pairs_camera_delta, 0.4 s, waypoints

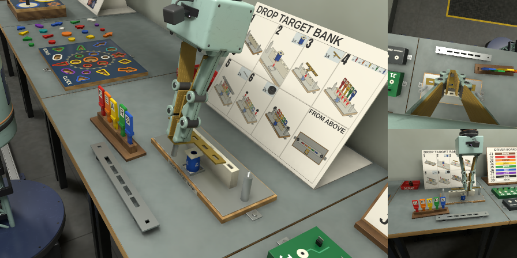R -25 -3 689, -24 88 42, -53 -48 70, 12. Base. Camera 506, 6 -84 -54

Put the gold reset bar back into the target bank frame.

position x=+26 y=-20 z=+19 rotation rx=+6.8 ry=+6.0 rz=-8.1 grip=-11 | base forward=+0 left=+0 turn_left=+0.0
